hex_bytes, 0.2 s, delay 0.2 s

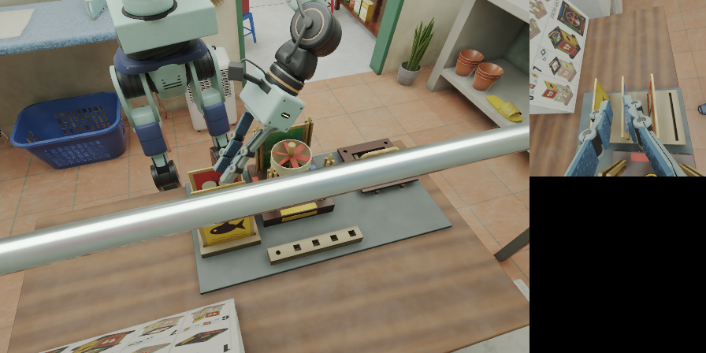R -76 445 385, -55 77 -33, -47 4 88, 20. Camera 1434, -1 77 63, 100 1 0

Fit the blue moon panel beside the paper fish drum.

7DD80C87876280C8B0DAD
